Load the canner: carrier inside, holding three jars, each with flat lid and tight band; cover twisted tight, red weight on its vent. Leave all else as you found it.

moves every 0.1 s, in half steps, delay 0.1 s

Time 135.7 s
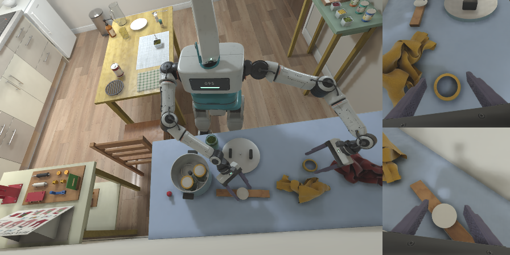C560 R521778293546569445423500436083e433702370 L614778330440580490484500599095e622706403

R500506500
R501514498
R501524498e512512501
R501528498e511516502
R500526500e508514503
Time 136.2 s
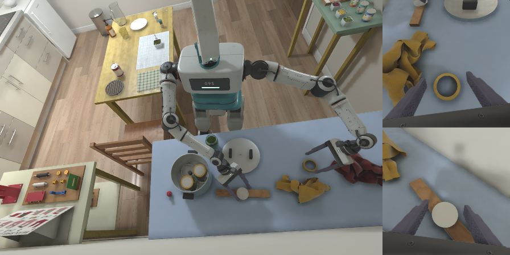C560 R521782293546569445423500436083e434704370 L614778330440580490483500599095e623706403

R500518500
R501508498
hold
R500500500
R498500499500500500477
R498500499
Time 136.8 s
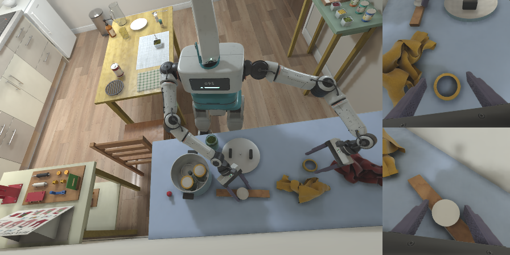C560 R521785292546569445423500436083e436706371 L614778330440580490484500599095e623706403

hold
hold
hold
hold
hold
R500500500500500500493
R500500500500500500504
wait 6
R499490502
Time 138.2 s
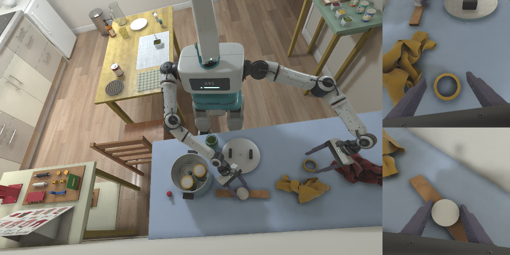C560 R521785292546569445423500436064e436706371 L614778330440580490484500599095e623706403

R498476503
R495454511500496500500
R490436522500490500500
R481422535500484500500
R477414545501480498500e436428502 Le500500500
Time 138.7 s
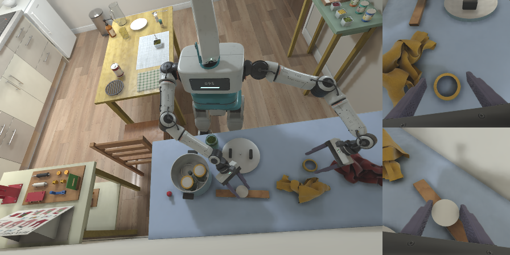C560 R519774296549569447426500432064e426696370 L614778330440580490484500599095e623706403

R476410549503478499500
R475412551502478501500
R474420557502478501500
R469430564501478498500
R460454574500478500500
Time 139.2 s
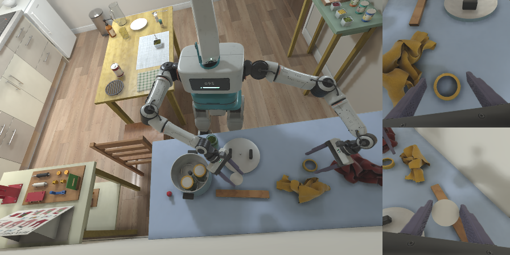C560 R513752308557569456439500420064e412682373 L614778330440580490484500599095e623706403

R453476584500478500500
R450492592503478499500e424490538
R449500593503478499500
R448502595502478501500
R447506597502478501500
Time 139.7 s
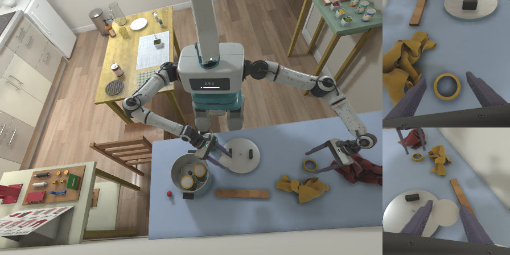C560 R499745333566569469458500409064e387678386 L614778330440580490484500599095e623706403

R448512595500478500500
R449522593500478500500
R450530589503478499500
R454532582503480499500e449526555
R466526561502486501500
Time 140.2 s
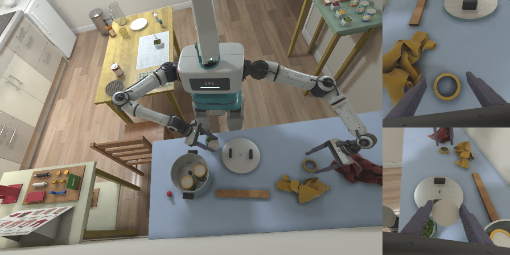C560 R486749356570569481475499403064e373683398 L614778330440580490484500599095e623706403

R479518541502490501500
R491512520
R497504505
hold
hold
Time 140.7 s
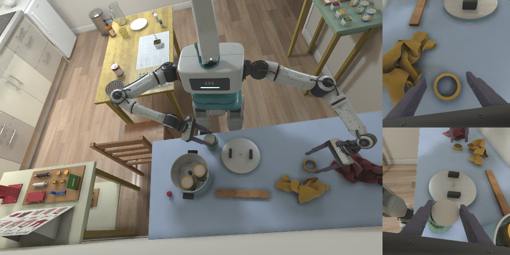C560 R481753366571569488482500402064e367686405 L614778330440580490484500599095e623706403

R503504502
R507506507
R512512511
R514516512
R509518508
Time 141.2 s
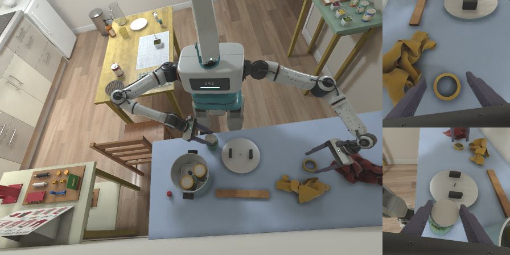C560 R483755368571569487482500402064e369687403 L614778330440580490484500599095e623706403

R504516505
R502512501
R500508500
hold
R500502500
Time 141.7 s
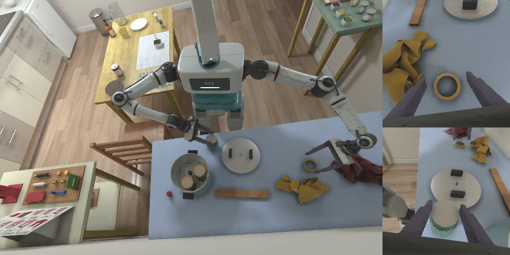C560 R484758368571569487482500402064e369688402 L614778330440580490484500599095e623706403

hold
hold
R500500500500500500511
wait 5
L501504498
L501512498
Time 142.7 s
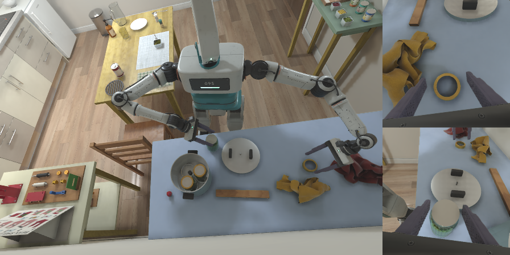C560 R484758368571569487482500402075e369688402 L614778330440580490484500599095e623706403

L500520500
L500528500500498500500
L499532497
L499532497
L501522498501500498500
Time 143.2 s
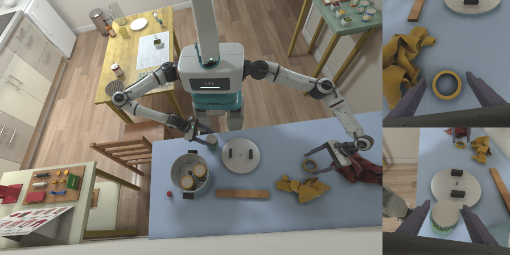C560 R484758368571569487482500402075e369688402 L614785329440579489483500598095e621710400

L500514500
L500506500
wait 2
L500500500500500500460
L500500500500500500460
L500500500500500500460
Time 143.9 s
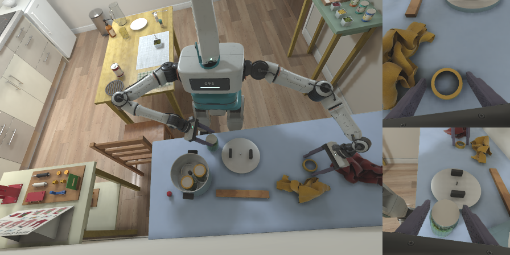C560 R484758368571569487482500402075e369688402 L614788329441580490483500598095e620711400

hold
L500500500500500500460
L500500500500500500460
L500500500500500500490
L500500500500500500490
L500500500500500500490
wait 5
R497490501 L500492500
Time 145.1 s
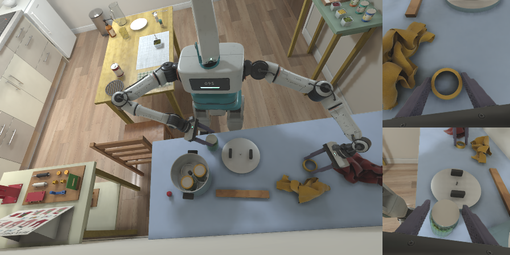C560 R484758368571569487482500402075e369688402 L614788329441580490483500598072e620711400

R493474500 L494480501
R479452503 L477468506
R463432504 L455464513500502500500
R449420507 L431464521
R441414509 L410468526499504502500
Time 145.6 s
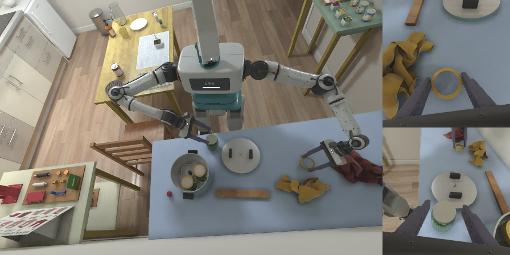C560 R478746369571569487482500402075e365685409 L607781331441580490484500599072e623706405

R443412510 L401470529
R448416509e479486560 L401470529501504503500
R462434506e489484541 L402470528502504501500
R479456503 L402472528502504501500
R490480500 L402472528499504502500
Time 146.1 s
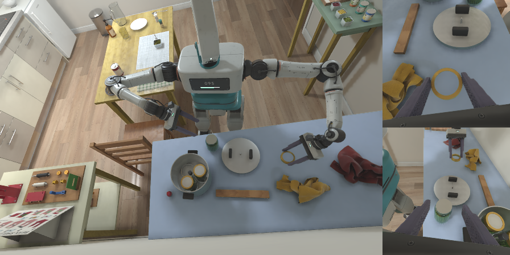C560 R465725371571569487482500402075e358681427 L578772340441580492487500599072e627693415

L402470528499504502500
L400470527501504503500
L403470526502504501500
L403470526500504500500
L402470528499504502500
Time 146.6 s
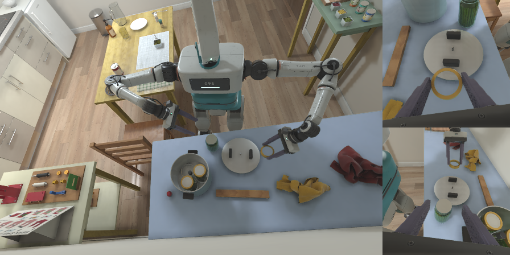C560 R464724371571569487482500402075e358681427 L553765347441580494490500599072e627692416

L402472528499504502500
L402472528502504501500
L403470526502504501500
L402470528e476544443
L402472528499504502500
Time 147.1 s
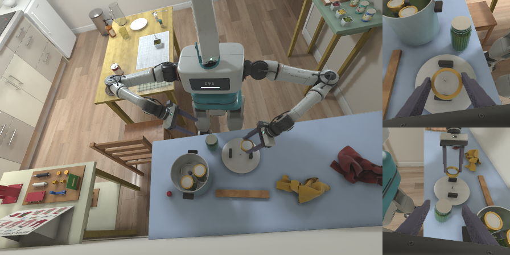C560 R464724371571569487482500402075e358681427 L524756355440580496494500600072e623704404

L402472528
L402472528502504501500
L402470528
L402472528500504500500
L404476527
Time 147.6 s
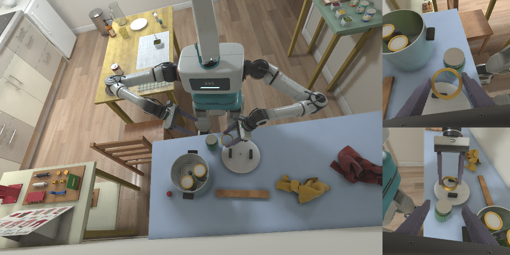C560 R464724371571569487482500402075e358681427 L497748363441580498497500600072e607716381

L414494524501504503500
L425512522
L448522516500502500500
L473524508500502500500
L489516502
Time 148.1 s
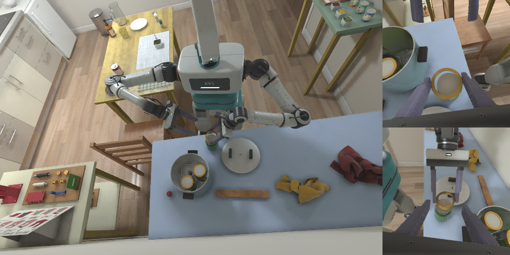C560 R464724371571569487482500402075e358681427 L480751368440580500500500600072e591723370

L497506501
hold
hold
L502506501
L501512503
L501518503
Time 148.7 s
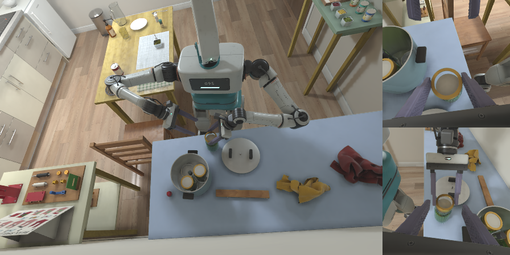C560 R464724371571569487482500402075e358681427 L480753368440580500500500600072e591724371

L502522501
L500522500
L500520500
L500516500
L500510500
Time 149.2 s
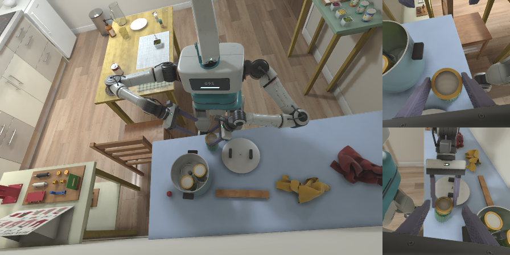C560 R464724371571569487482500402075e358681427 L480758369440580500500500600072e592726373

L500506500
hold
hold
L500500500
hold
hold
hold
L500500500500500500536
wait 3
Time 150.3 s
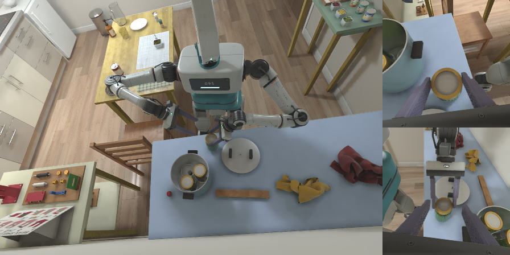C560 R464724371571569487482500402075e358681427 L480759369440580500500500600072e592727373

hold
hold
hold
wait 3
R502502501501494503519 L498508499499500504500
R503504502499488504500 L498520499500500510500
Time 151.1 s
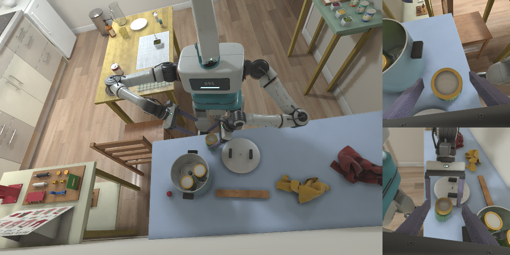C560 R464724371571569487482500402075e358681427 L480759369440580500500500600108e592727373

R506508502500478507500 L497532501500500517500
R508510503502472508500 L496540502499500526500
R508514506500468510500 L497548501499500531500
R508514506498466511500 L497548501500500532500
R509514504498464511500 L494546501501500530500
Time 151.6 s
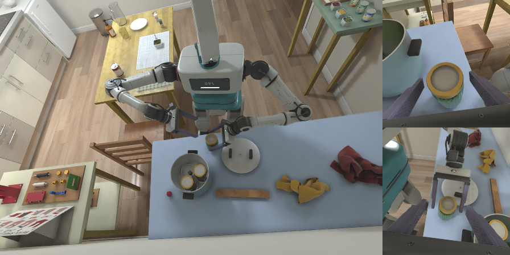C560 R466726372567574503504500400094e361680417 L479768369426567500500500600108e601732385

R508514503498464511500 L496542499500500529500
R507514504498466511500 L498532499498500521500
R507512504498466511500e533486455 L501522498498498513460
R505514503496466509500 L500510500500498507460
R506514502495466511500 L500502500501500503460
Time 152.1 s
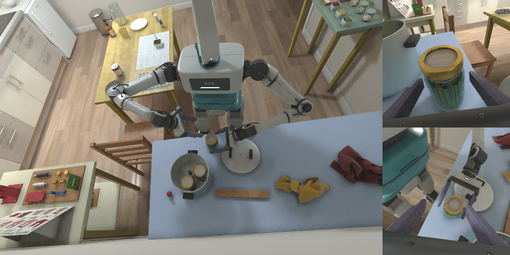C560 R468730373554581524540500408094e372677401 L478779369413549500500500600108e606735396

R506514502493466510500
R506514502493464510500 L500500500500500500460
R504512501494464508500 L500500500500500500460
R506512499493466507500 L500500500500500500490
R506514499490466508500e535490473 L500500500500500500490
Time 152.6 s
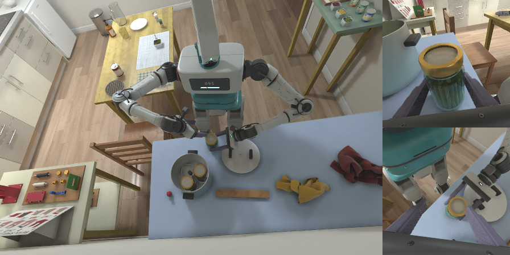C560 R470734374537586534568500427094e382676390 L478778369413548500500500600078e606735396

R504514501490466508500e541488472 L500500500500500500490
R506512499491466506500e536492476
R506512499491466506500
R506514499491466506500
R507512497489466505500
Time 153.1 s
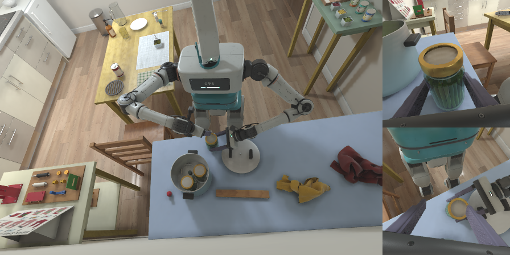C560 R471738373519591536588500453094e392674383 L478778369412548500500500600078e606735396

R507512497491464503500
R508512496491464503500
R508514496489466502500
R507512497489466502500
R507512497489466502500e526492491
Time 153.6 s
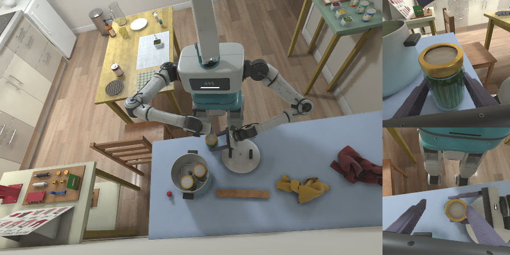C560 R473741373506595532598500481094e399674380 L478778369412548500500500600078e606735396

R509512494488466499500
R509512494488466499500
R508512496488466499500
R508512496489464498500
R511512495489464498500
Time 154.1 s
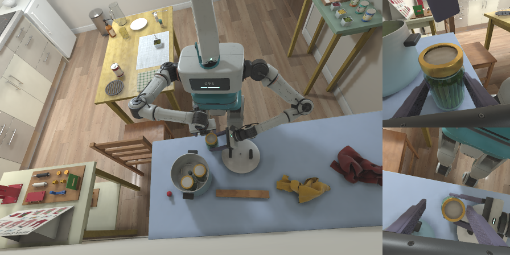C560 R475744371497598522599500514094e405674377 L478778369412548500500500600078e606735396

R512512493489466498500
R511512495491466496500
R511512495492466494500
R511512495490466493500e503500499
R512512496490466493500
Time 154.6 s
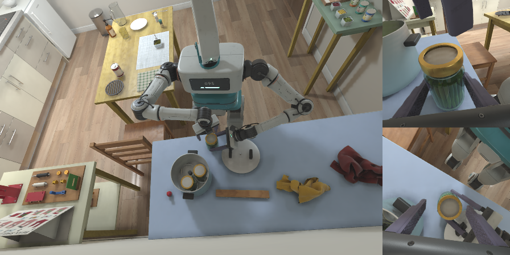C560 R478747370495599511589500546094e408675376 L478778369413548500500500600078e606735396

R512512496490466493500
R512510496492466494500
R511510495493468493500
R509508497494476494500
R507506497497486498500
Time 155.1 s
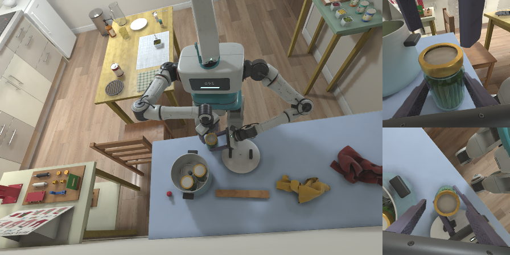C560 R481750369499600501569500572094e407677375 L478778369413548500500500600078e606735396

R503502499498494499500
hold
hold
hold
R500506500
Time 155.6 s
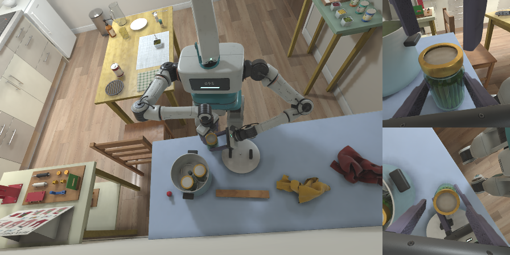C560 R482751368500600500565500576094e407678375 L478778369413548500500500600078e606735396

R500512500
R499520502
R499526502
R501530503
R499530502
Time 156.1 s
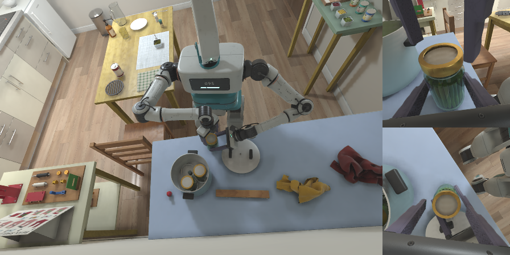C560 R482756369500600500565500576094e407680375 L478778369412548500500500600078e606735396

R499524502
R500516500
hold
hold
R500500500500498500460
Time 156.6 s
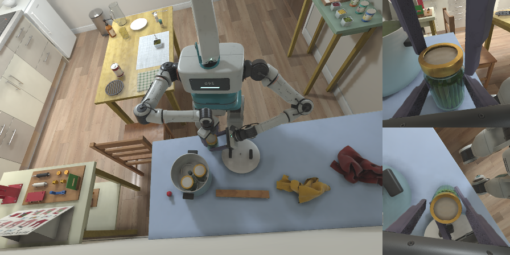C560 R482761369500600500565500576094e407683374 L478778369413548500500500600078e606735396

R500500500500498500460
R500500500500500500460
hold
hold
R500500500500500500460
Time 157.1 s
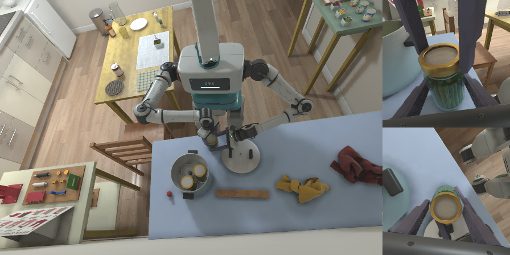C560 R481761369500600500564500577072e407683374 L478778369413548500500500600078e606735396

R500500500500500500490
R500500500500500500490
R500500500500500500490
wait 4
R500500500500526500500
R500500500500556500500e502490501
R500500500500580500500
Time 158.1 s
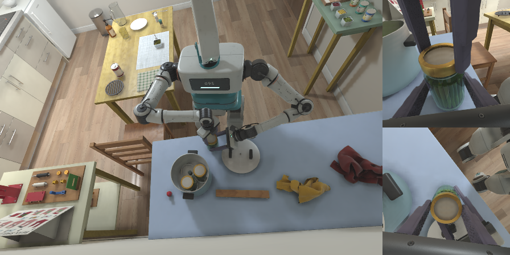C560 R481761369500600500578500562071e407682375 L478778369413548500500500600078e606736396

R500500500500596500500
R500500500500604500500
R500500500500606500500
R500500500500606500500e499488502
R500500500500606500500
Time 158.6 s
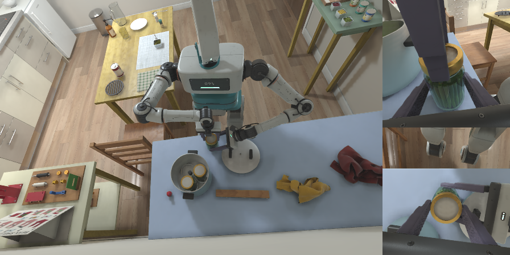C560 R482761369500600500598500482071e408681375 L478778369412548500500500600078e606736396

R500500500500606500500
R500500500500606500500e501484503
R500500500500606500500
R500500500500606500500
R499500502500606500500
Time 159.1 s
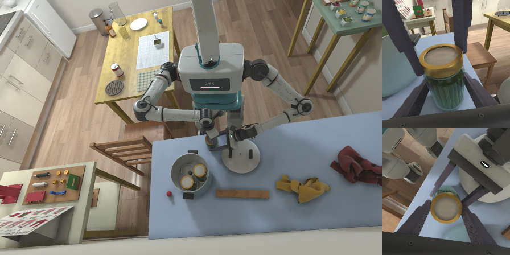C560 R482761369500600500538500407071e409677375 L478778369412548500500500600078e606736396

R499500502500604500500
R499500502500604500500
R499500502500606500500
R499500502500606500500e505480503
R499500502500606500500
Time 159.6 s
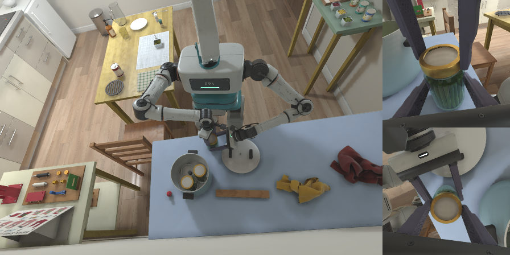C560 R482761369500600500435500424071e409673376 L478778369413549500500500600078e606736396

R499500502500606500500
R500500500500606500500
R499500502500604500500
R499500502500604500500e511478505
R499500502500606500500
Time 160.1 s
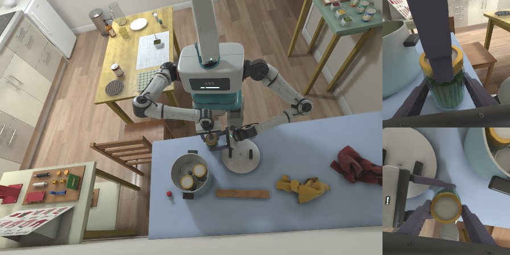C560 R481761369500600500401500512071e411669377 L478778369413548500500500600078e606735396

R502500501502606501500
R502500501502606501500
R501500503500602500500
R499500502500588500500
R499500502502568501500
